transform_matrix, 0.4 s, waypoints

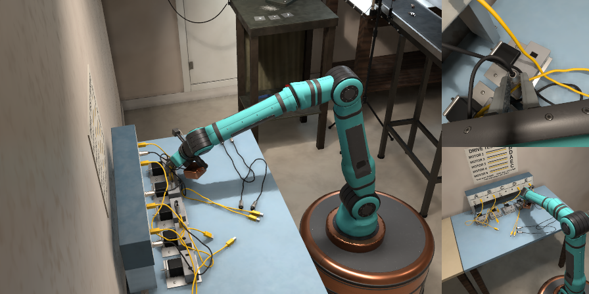R 827 -177 65, 43 -53 -73, -78 -63 0, 18. Base. Camera 1072 1379 1283, -23 -77 -59, -95 31 -4
matrix: 0.463 -0.775 0.430 0.827 -0.570 -0.632 -0.525 -0.177 0.679 -0.002 -0.735 0.065; gripper: 0.018
base: 0.000 0.000 0.000

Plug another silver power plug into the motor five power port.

matrix: 0.459 -0.775 0.434 0.825 -0.574 -0.632 -0.521 -0.174 0.678 -0.010 -0.735 0.075; gripper: 0.031
